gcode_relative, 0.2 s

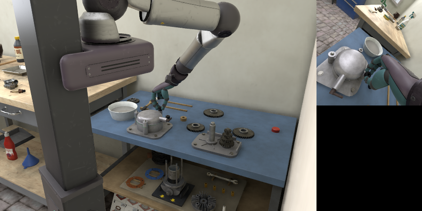R 443 234 87, 0 -1 -100, -34 94 -1, 12, tips 15 35 123, 23 62 125, 4 62 125, -10 40 62, -21 40 55. Base. Camera -314 -638 572, 60 70 -38, 76 -65 -1

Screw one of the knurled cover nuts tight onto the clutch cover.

G91 G1 X-1.4 Y1.1 Z-1.0 A0.0 B0.2 C-17.7 S0.0
M100 (thumb) -0.6 -1.0 1.4
M100 (ring) 0.1 0.5 -2.5
M100 (little) -0.4 0.1 -1.1
